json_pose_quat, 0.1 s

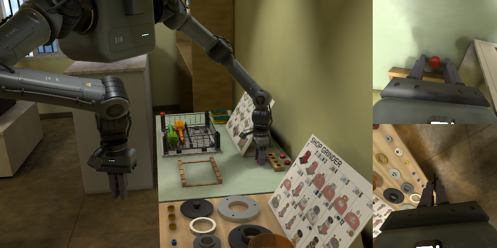R 250 -313 251, -1 0 -100, -94 -34 1, 12. L 346 509 13, 0 0 -100, -59 81 0, 46. Base. Camera 853 -933 742, -50 80 -34, 86 51 -4
{"right": {"position": [0.250, -0.313, 0.251], "rotation": [0.003, 0.818, -0.576, -0.001], "gripper": 0.012}, "left": {"position": [0.346, 0.509, 0.013], "rotation": [0.000, 0.312, -0.950, 0.001], "gripper": 0.046}, "base": [0.000, 0.000, 0.000]}

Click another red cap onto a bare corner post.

{"left": {"rotation": [0.000, 0.312, -0.950, 0.000]}}
